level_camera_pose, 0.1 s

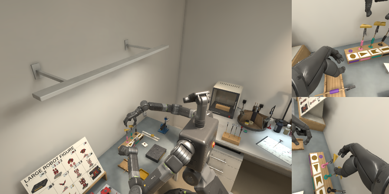R -134 975 1252, -16 99 -3, -96 -16 -22, 46, tips 15 17 124, 24 77 125, 7 77 125, -10 41 66, -21 39 59. L -151 1098 1063, 15 87 47, 89 9 -45, 17, tips 15 -31 124, 23 -63 125, 6 -63 125, -10 -40 66, -21 -39 59. Base. Camera 1961, 0 48 87, 100 0 0
R467744563484599497404484478046t500500500i500500500m500500500r500500500l500500500 L462775516515587547589509455017t500500500i500500500m500500500r500500500l500500500 B500500500

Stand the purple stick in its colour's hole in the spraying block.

R477743568469595493408468479042t500504500i499498500m500498500r500500499l500500499 L464775509508594532587509452017r500500501
